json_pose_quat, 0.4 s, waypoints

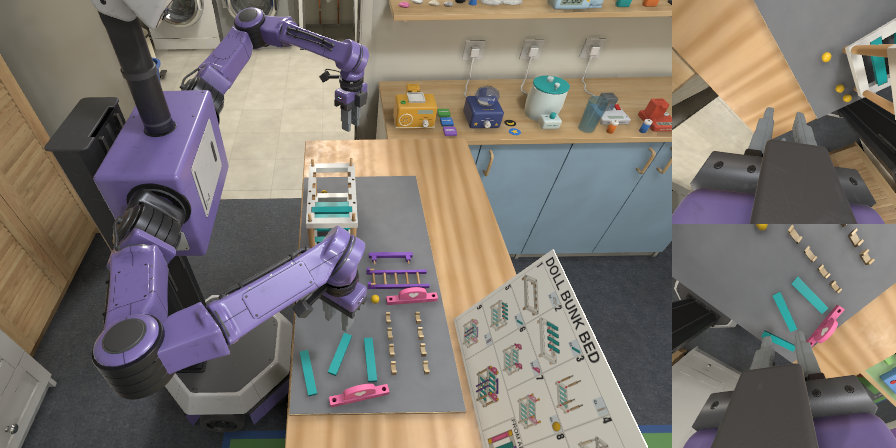R 436 -338 160, 0 1 -100, 80 -59 -1, 32. L 480 319 190, 0 -1 -100, -66 -75 0, 30. Base. Camera 433 -802 926, 0 69 -72, 100 -1 -1
{"right": {"position": [0.436, -0.338, 0.160], "rotation": [0.005, -0.893, -0.451, -0.002], "gripper": 0.032}, "left": {"position": [0.480, 0.319, 0.190], "rotation": [0.003, 0.935, -0.354, 0.000], "gripper": 0.030}, "base": [0.000, 0.000, 0.000]}

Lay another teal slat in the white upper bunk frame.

{"right": {"position": [0.437, -0.343, 0.022], "rotation": [-0.001, -0.829, -0.559, 0.001]}, "left": {"position": [0.480, 0.320, 0.190]}}
